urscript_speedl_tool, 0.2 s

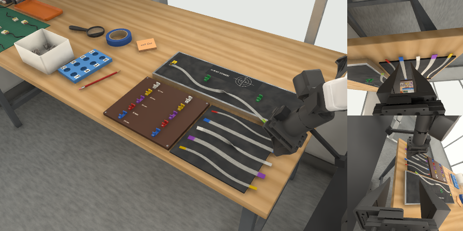R 442 559 631, -74 52 -42, -66 -50 56, 75. L 245 661 507, -43 85 30, -59 -1 -81, 27. Camera 1498, -5 71 70, 100 7 0

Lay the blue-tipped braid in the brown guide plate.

speedl(in_tool([0.000, 0.000, 0.000, 0.00, 0.00, 0.00]), a=5) # right
rq_move(0) # right
speedl(in_tool([0.009, -0.020, 0.061, -0.02, 0.04, 0.04]), a=5) # left
rq_move(161) # left
